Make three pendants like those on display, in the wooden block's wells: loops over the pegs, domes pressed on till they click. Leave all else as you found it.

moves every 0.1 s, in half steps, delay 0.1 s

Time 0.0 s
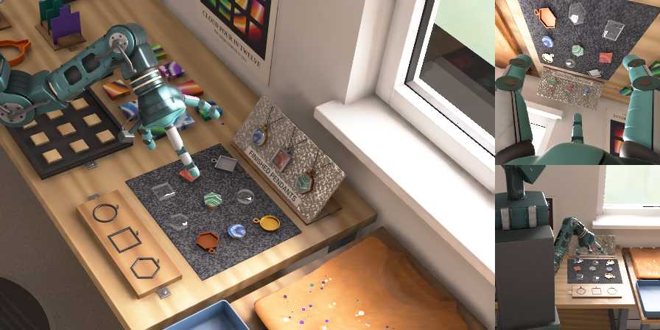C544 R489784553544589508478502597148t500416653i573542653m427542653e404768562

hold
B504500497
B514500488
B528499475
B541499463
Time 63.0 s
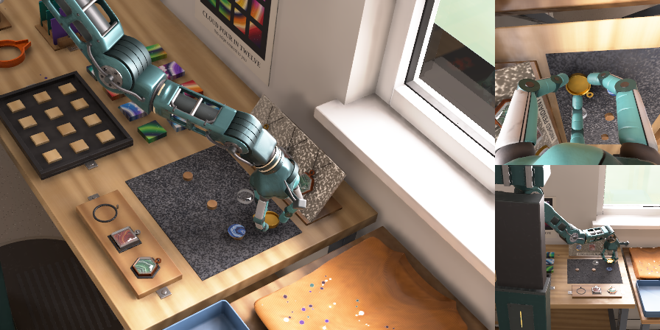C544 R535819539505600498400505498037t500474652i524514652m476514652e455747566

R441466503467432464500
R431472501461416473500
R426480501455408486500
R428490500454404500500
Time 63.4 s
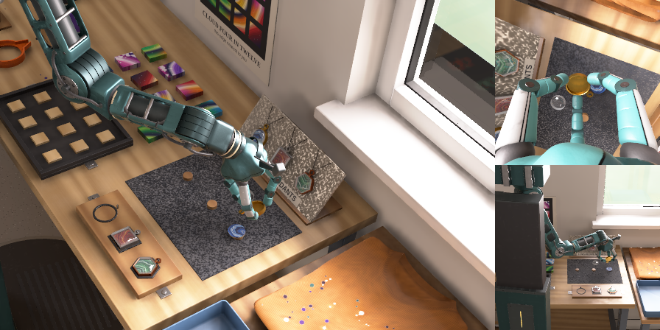C544 R524811539531594486414521453037t500475652i524514652m476514652e434759572

R428496500454404509500
R428498498452404514500
R425500497447406514500
R425502497441406514500
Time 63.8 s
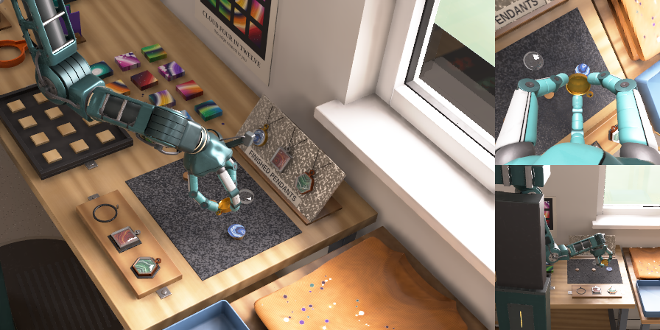C544 R507809538541588478473489404037t500475652i524514652m476514652e425762574

R425500497437408516500
R425500497434408519500
R423500498433408522500
R421500498434408528500
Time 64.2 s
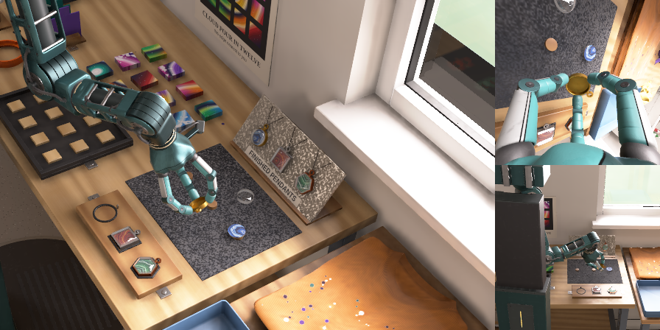C544 R492809537550581469537448423037t500474652i524514652m476514652e416765581

R420500497437408535500
R419502497442410544500
R419502499452414551500
R421502503460418556500
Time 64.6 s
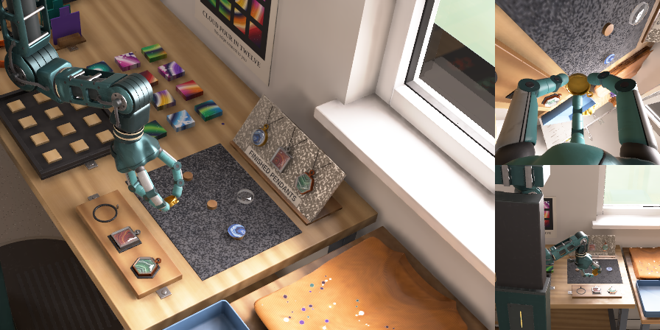C544 R477808537551580468578442479037t500474652i524514652m476514652e408765587

R423504502470420558500
R425508501484418561500
R429514502498422562500
R436522503512428560500
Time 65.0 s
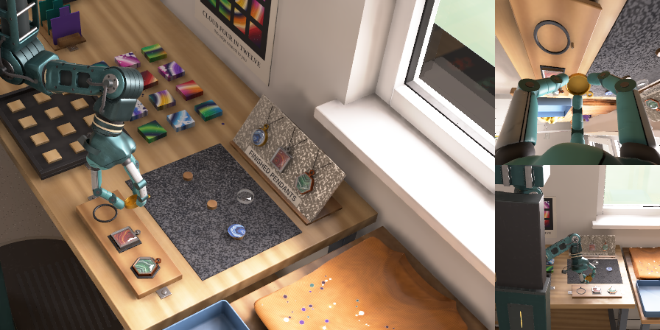C544 R461809538533591476589478540037t500474652i524514652m476514652e401765591

R451528503522446552500
R472526501524468537500
R487518501518486523500
R496508502
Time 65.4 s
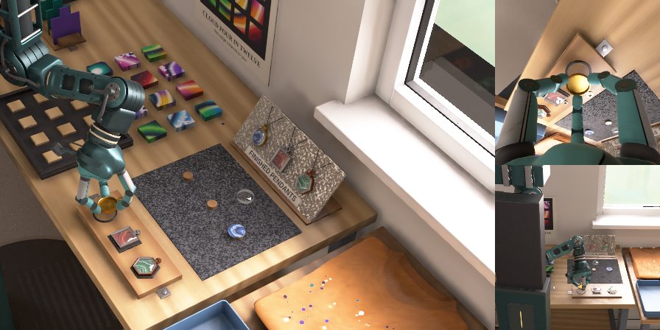C544 R450815539504600496570500571037t500475652i524514652m476514652e405765589

R499502503502500504500
hold
R500500500
R500502500
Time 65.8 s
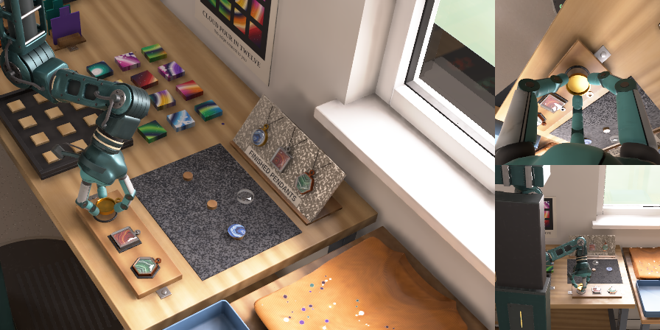C544 R449816539499600500569500573037t500475652i524514652m476514652e407765588

R498506501
R498510501
R498512501
R498512501
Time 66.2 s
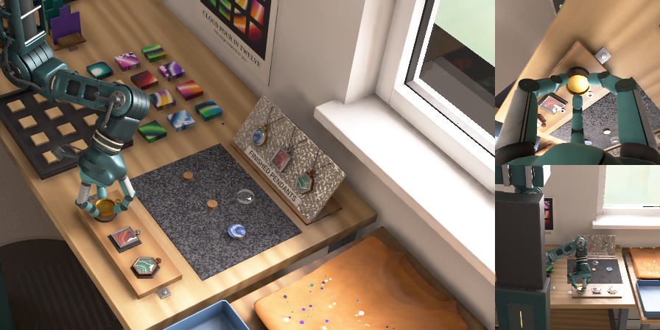C544 R449817539499600500569500573037t500475652i524514652m476514652e406765588

R498510501
R500506500500502500500
hold
R500500500
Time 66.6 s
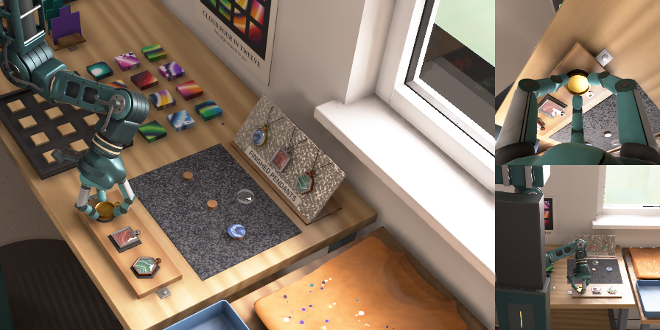C544 R448819539500600500569500572037t500475652i524514652m476514652e406765588

hold
hold
R500502500t500504498i495497498m505497498
Rt500501500i499500500m501500500
R500502500t500499500i501500500m499500500
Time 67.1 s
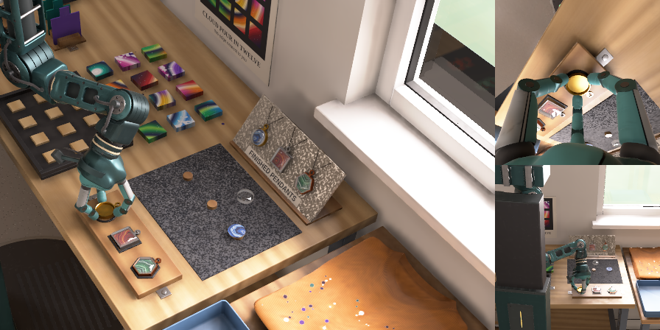C544 R448819539500600500569500572038t500474652i524514652m476514652e406765588

R500500500t500499500i501501500m499501500
R500490500t500498500i502501500m498501500
R500480500t500497500i502501500m498501500
R500472500t500495500i503502500m497502500
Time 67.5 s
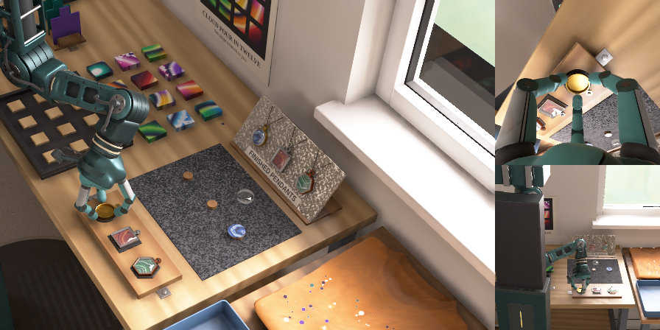C544 R448817539500600500569500572043t500471653i526515652m474515652e406765588

R500472500
R500480500t500497500
hold
hold
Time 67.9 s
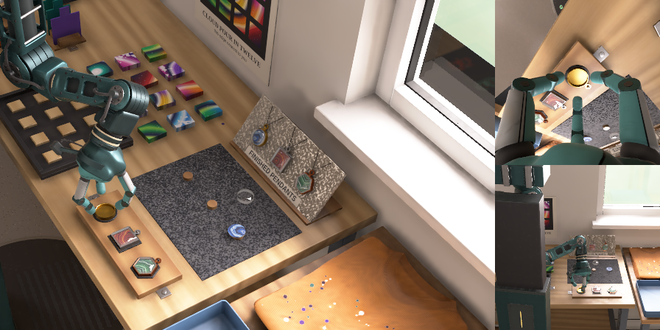C544 R448813539500600500569500572049t500467653i528516652m471516652e406765588

hold
R508494499493498494500i501500500
R522486500486494487500
R551480498478488479500
R582480494476482473500
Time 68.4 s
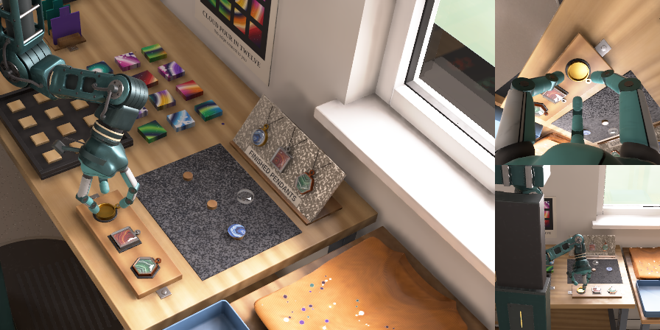C544 R454811539508599491566501575050t500467653i529517652m471517652e404765589

R613488490478476473500
R630496489482472477500
R640500487487470484500
R642500486490468491500
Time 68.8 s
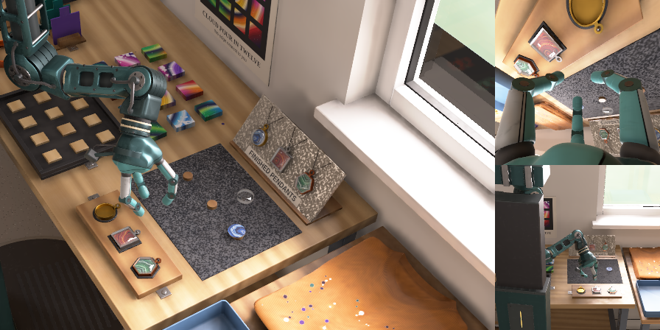C544 R480809536526595481551503586050t500467653i529517652m471517652e413765585

R639500485493470494500
R635500487494470496500
R623504488494474496500
R604508489492478497500
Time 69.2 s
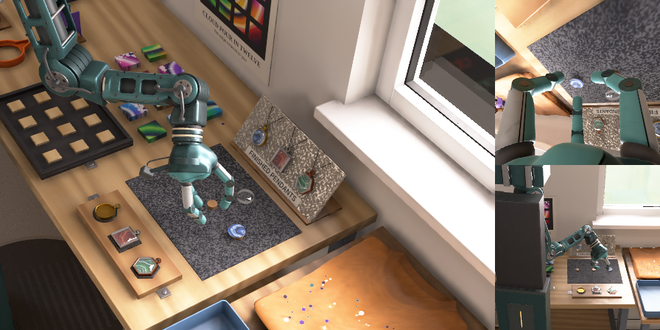C544 R508810533533593483532506594050t500467653i529517652m471517652e432761580

R569512493495484498500
R535512496
R510508498
hold
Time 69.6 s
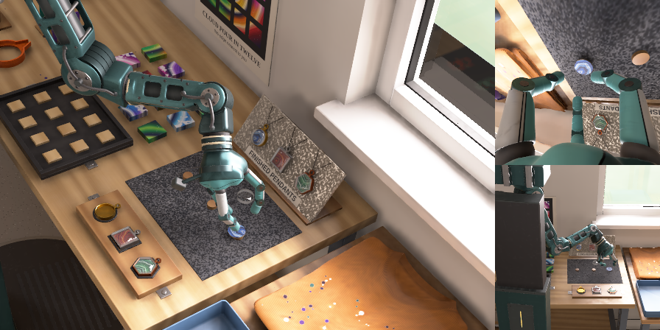C544 R518812532534592483525508596050t500467653i529517652m471517652e439759578

hold
hold
R501508497505498511500
R503518497509498522500
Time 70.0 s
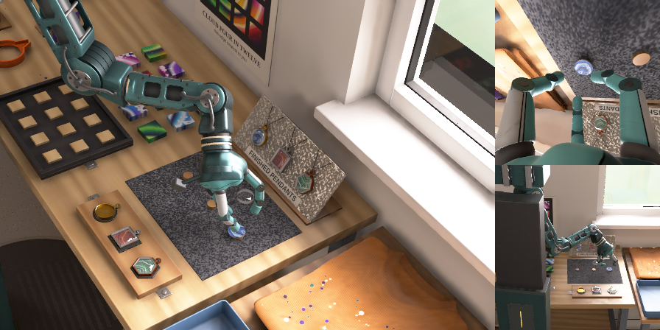C544 R518813532532593484525508597050t500467653i529517652m471517652e440758577

R505528496515500531500
R503538497517500536500
R504538498517500536500
R504532498515500531500
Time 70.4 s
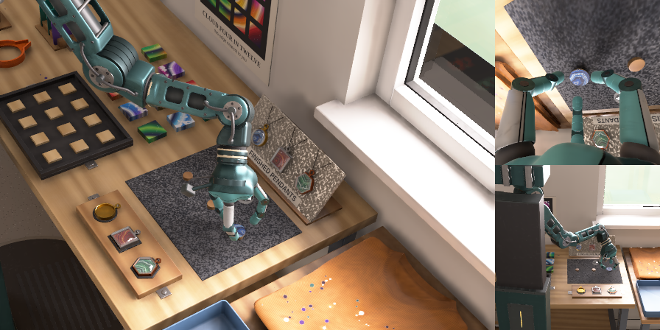C544 R518819532512599494523503597050t500467653i529517652m471517652e451752573

R502522499510500520500
R497516499504500509500
hold
hold
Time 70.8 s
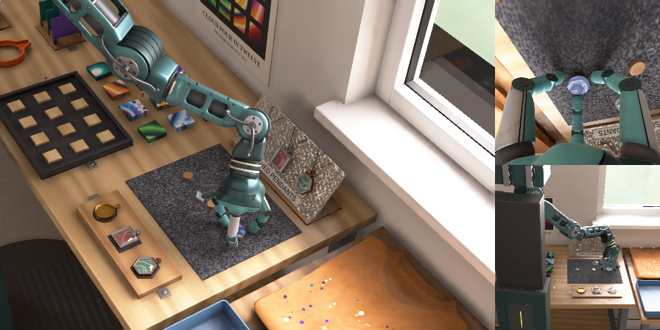C544 R518823532500600500523500597049t500467652i529517652m471517652e463742568

hold
hold
Rt500503500i498499500m502499500
Rt500508500i493496500m507496500
Rt500512500i490494500m510494500
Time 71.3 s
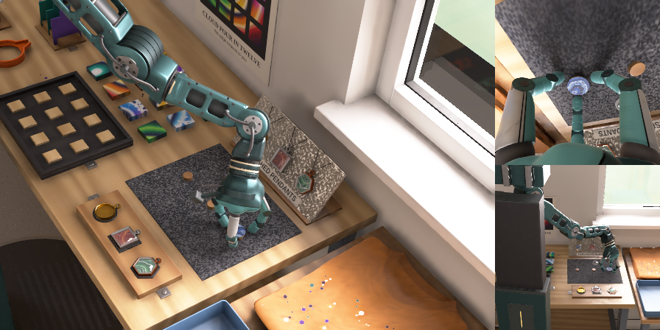C544 R518823532500600500523500597048t500468652i528516652m472516652e463742568

Rt500512500i490494500m510494500
Rt500502499i498499499m502499499
Rt500503498i495497497m505497497
Rt500504497i494496496m507496496
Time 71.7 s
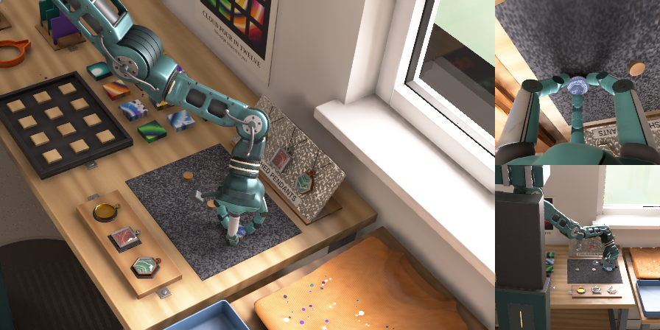C544 R518823532500600500523500597034t500476653i522513653m478513653e463742568

Rt500506498i493496497
R500498500
R501490502m507496498
R500482500
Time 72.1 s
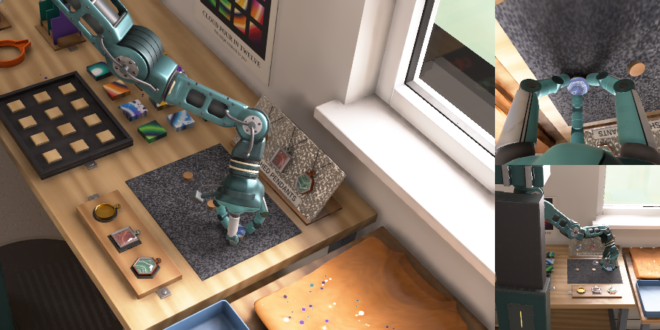C544 R518823532500600500523500597032t500477652i522513652m478512652e463742568

R492470501497500493500
R484460503493500483500
R461460505487506475500
R440462508485516469500
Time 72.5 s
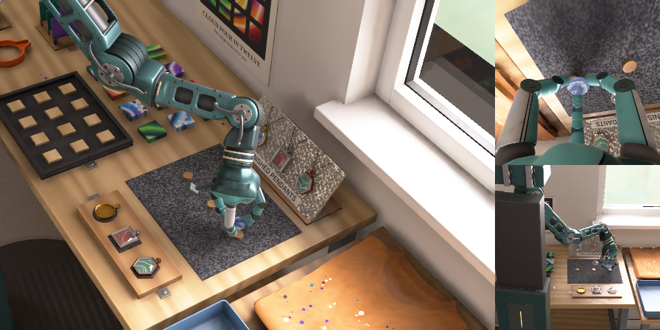C544 R516816532508600496524502597032t500477652i522513652m478512652e455749571

R419468508485522469500
R396472511488526472500
R373480512491528480500
R360488513498530490500
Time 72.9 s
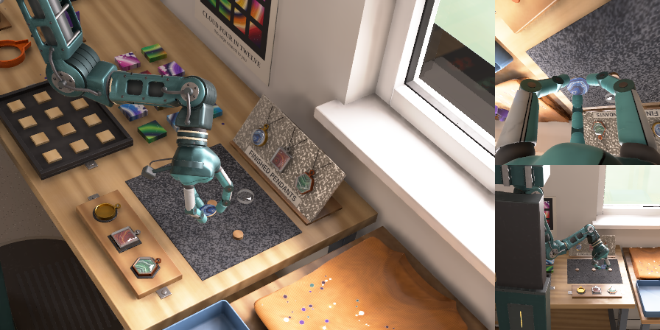C544 R494809534527595483542504591032t500477652i522513652m478512652e424763582

R358496514504528500500
R358502514510528513500
R363506514516526522500
R377516512522524527500
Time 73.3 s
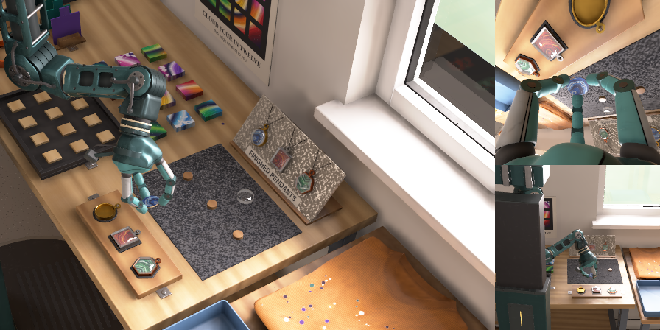C544 R465809537518597484559502581032t500477652i522513652m478512652e406765588

R399524508525520529500
R434526504523514525500
R464520502519506518500
R487512501
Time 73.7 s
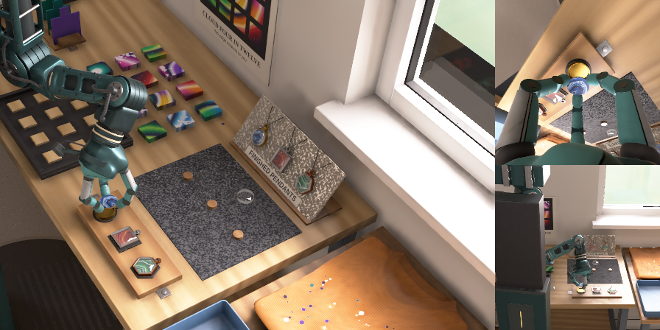C544 R450814539503600498567500575032t500477652i522513652m478512652e405765589

hold
hold
hold
R498502501500502500500
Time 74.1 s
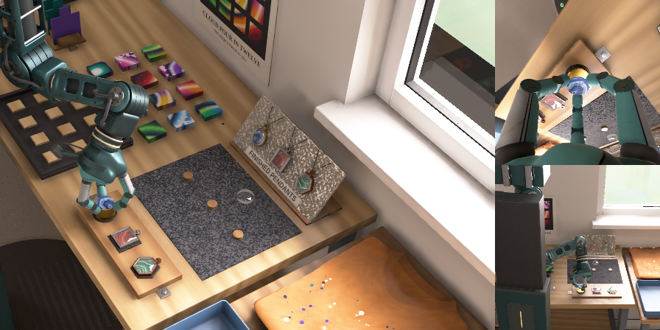C544 R449814539500600500567500575032t500477652i522513652m478512652e406765588

R496508502
R496512502
R498512501
R500510500
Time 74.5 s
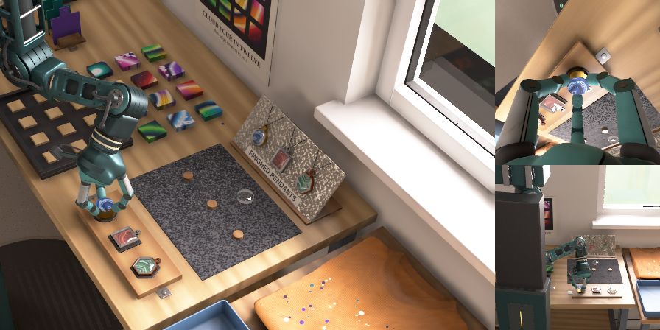C544 R448816539500600500567500574032t500477652i522513652m478512652e406765589

R500508500
hold
R500500500i493497498m508496496
hold
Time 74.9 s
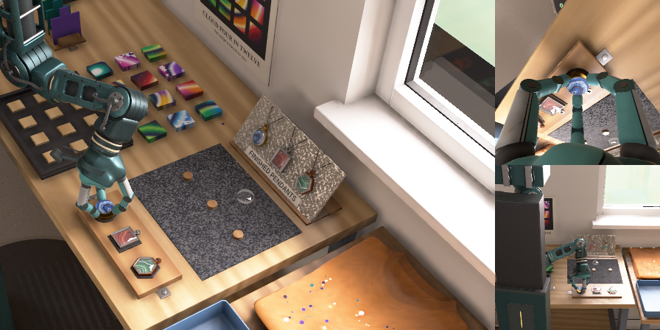C544 R448818539500600500567500574032t500477652i522513652m478512652e406765589

hold
R500502500t500502499i496498499m504498499
Rt500501500i499500500m500500501
R500502500t500499500i501500500m499501501
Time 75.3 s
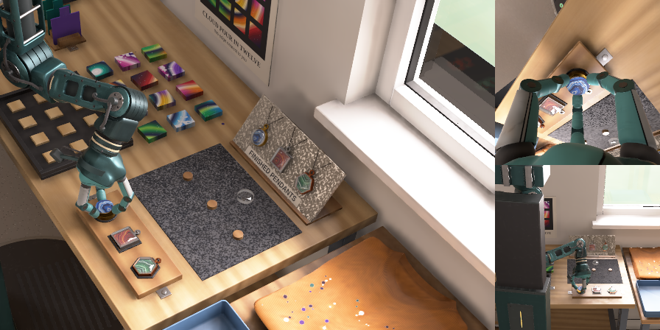C544 R448818539500600500567500574033t500476652i522513652m478513652e405765589

R500500500t500498500i501501500m499501500
R500492500t500498500i502501500m498501500
R500484500t500497500i502501500m498501500
R500478500t500495500i503502500m497502500
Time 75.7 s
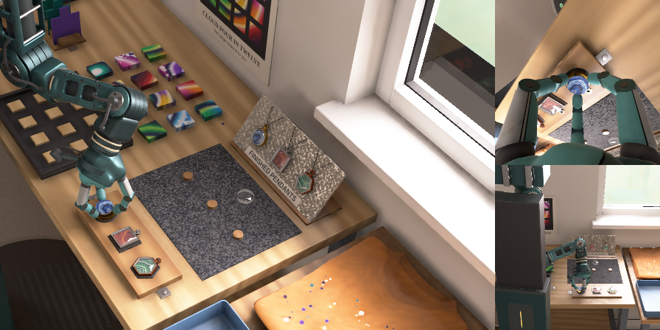C544 R448816539500600500567500574038t500474652i524514652m476514653e406765589

R500480500i502501500
R500486500
hold
hold
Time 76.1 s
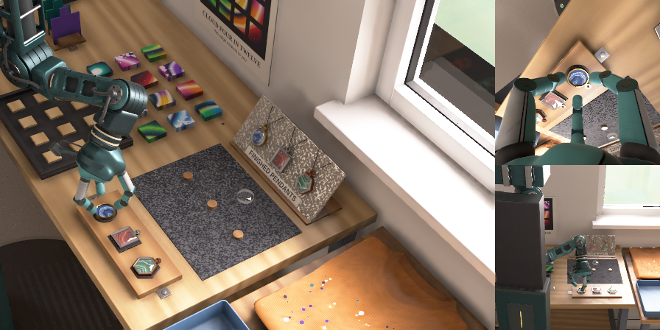C544 R448813539500600500567500574044t500470652i526515652m474515653e406765588

Ri501500500
R501500502t500497500i502501500m498501500
R508494503493498494500i503502500m497502500
R518486506486494488500
R543480514481486480500
R573480524476478473500
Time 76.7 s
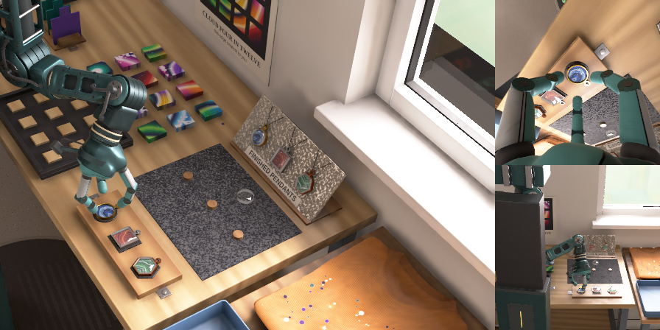C544 R450812540504600496566501575049t500467652i528516653m472516653e404765590

R599488530478472474500
R615496532484466477500
R622500531491464484500
R623500531494462492500
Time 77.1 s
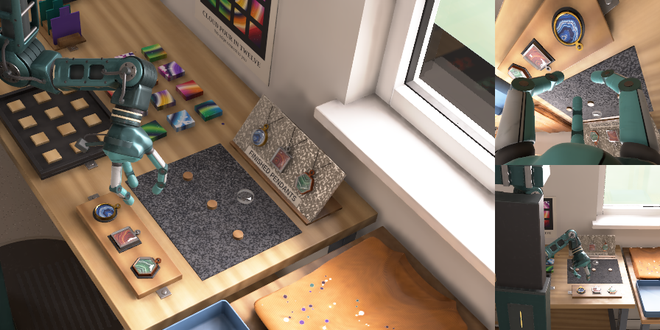C544 R469809545523596483550503586050t500467652i529517653m471517653e403765589

R623500531496464495500
R622500533496464495500
R621500534496464495500
R617500531494464496500
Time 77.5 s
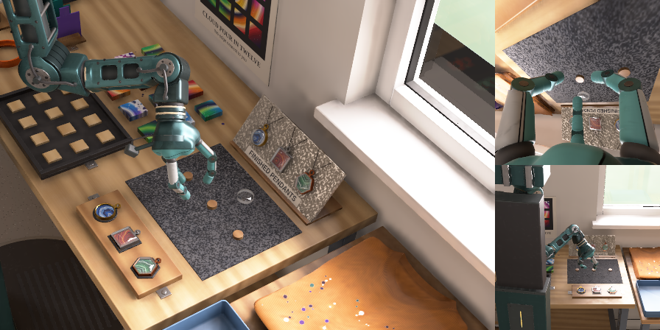C544 R496809551531594487526505596050t500467652i529517653m471517653e418765586

R607504527494468496500
R592508522494474496500
R561512516497482497500
R532512508497490499500
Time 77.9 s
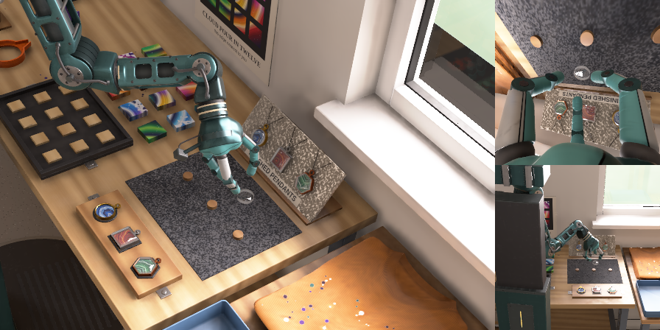C544 R518810557536593491504509600050t500467652i529517653m471517653e433761585

hold
hold
hold
R500500500
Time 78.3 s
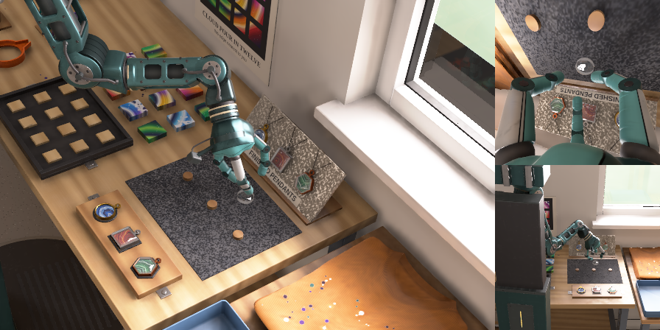C544 R522812559536593491499510600050t500467652i529517653m471517653e435761585

R500502500
R502510499502500510500
R502518499506500524500
R504528498508500534500
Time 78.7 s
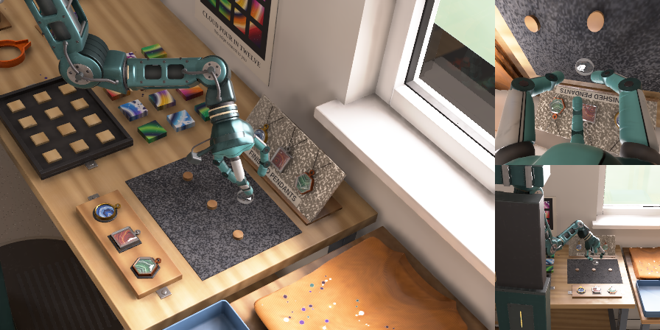C544 R522813559534594492499509600050t500467652i529517653m471517653e437760585

R506538498509500537500
R506540498509500537500
R502534499507500532500
R500524500504500520500
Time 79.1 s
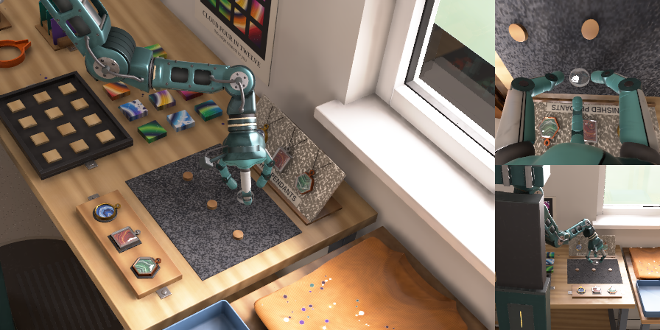C544 R523821558507600498498502600050t500467652i529517653m471517653e455751583

R498516501502500510500
hold
hold
hold
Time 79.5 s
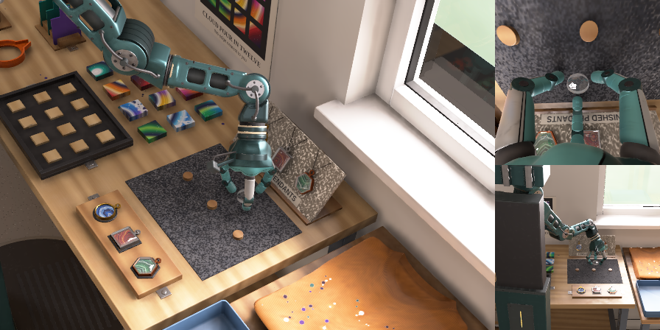C544 R523823558500600500497500600050t500467652i529517652m471517652e459748582

Rt500503500i498499500m502499500
Rt500508500i493496500m507496500
Rt500512500i490494500m510494500
Rt500512500i490494500m510494500
Rt500505500i496497500m506497500
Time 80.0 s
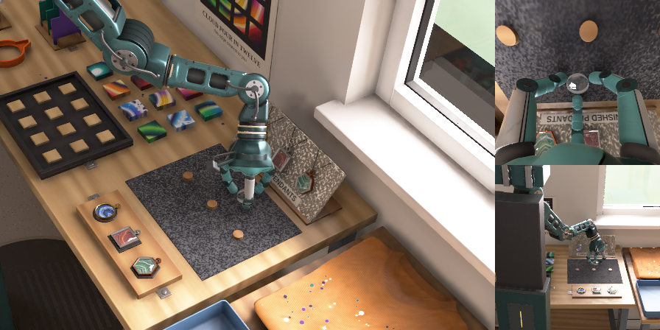C544 R523823559500600500497500600035t500476653i523513653m477513653e459748582

Rt500502499i497498499m502499499
Rt500505497i493496496m506496496
Rt500507496i490494495m509495495
Ri491495496m508495496
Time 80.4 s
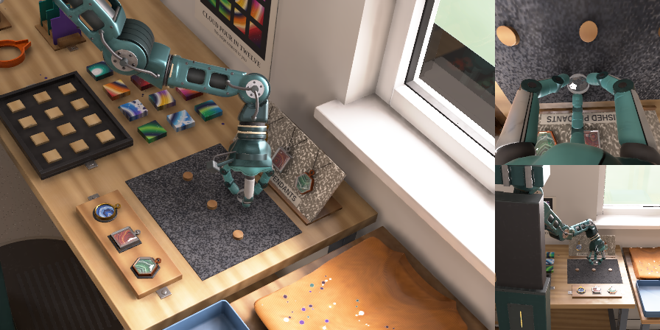C544 R523823558500600500497500600033t500476653i522513652m478512652e459748582

R498502501
R500498500t500507498
R500490500
R500480500501500497500
R491466499498502490500
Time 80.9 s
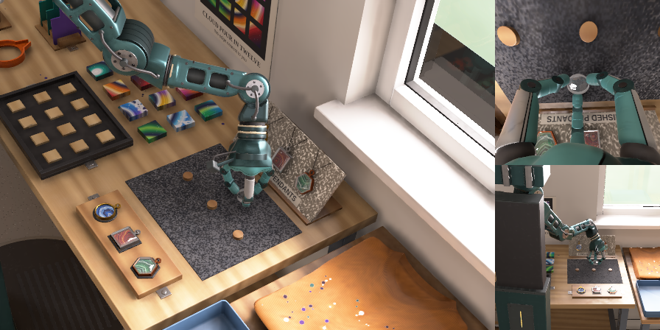C544 R523823558500600500497500600032t500477652i522513652m479512652e459748582

R479456496495506478500
R452456490493514468500
R429460482491520463500
R406468477492526466500
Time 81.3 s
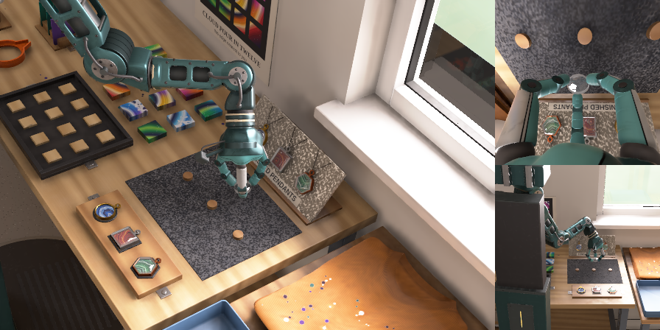C544 R517814557517598496504504600032t500477653i522513652m479512652e438759584

R388474471495532472500
R378484469499536483500
R376492468502536495500
R378500467503536503500
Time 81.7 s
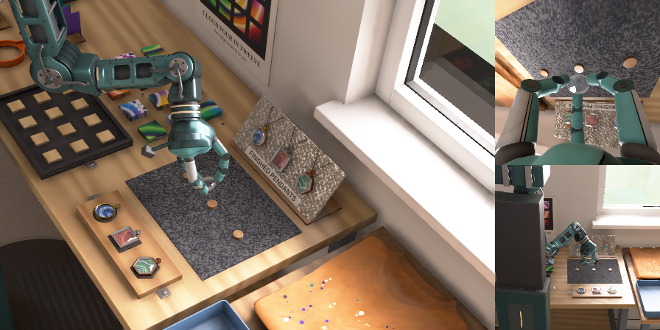C544 R497809552531594488524504597032t500477653i522513652m479512652e419764586

R380502468504536505500
R380504468506536510500
R382504467511536517500
R391512468516534523500
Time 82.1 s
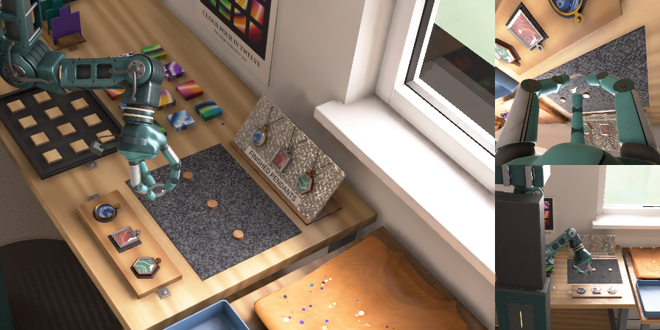C544 R468809544523596484551502586032t500477653i522513652m479512652e402765590

R405520470521530530500
R432524478522520527500
R464522487520512522500
R485516495512504512500
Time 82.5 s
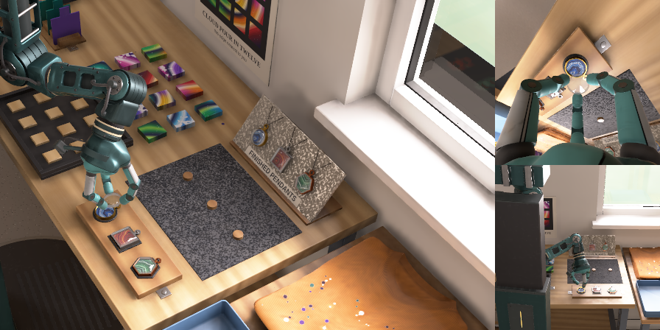C544 R450813539504600497566500575032t500477653i522513652m479512652e405765589

hold
R498502501501500502500
R500500500
hold
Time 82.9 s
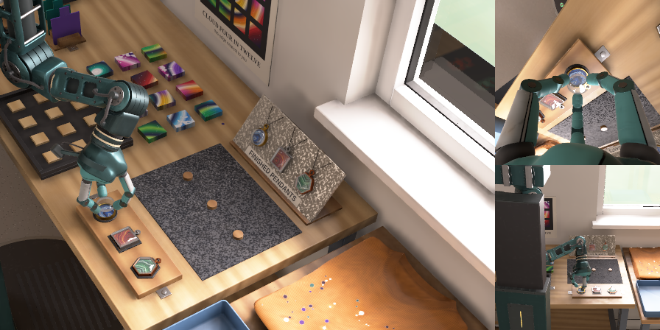C544 R449814539500600500567500575032t500477653i522513652m479512652e406765588

R499502498
R497506499
R496510502500502500500t500507497i492494497m507496498
R498512501i492494497
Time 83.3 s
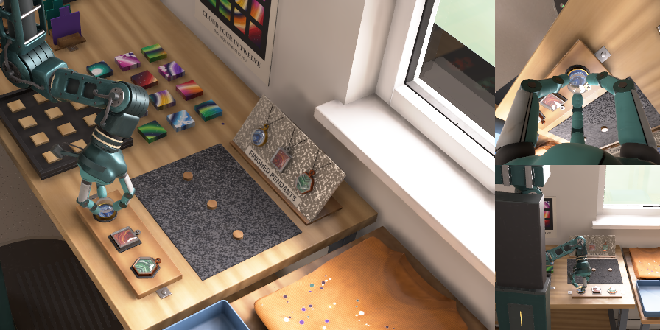C544 R449815539500600500567500574032t500477653i522513652m479512652e406765588

R500512500i492494496
R500508500i492494496
R500504500i492494497m507495497
Ri492494497
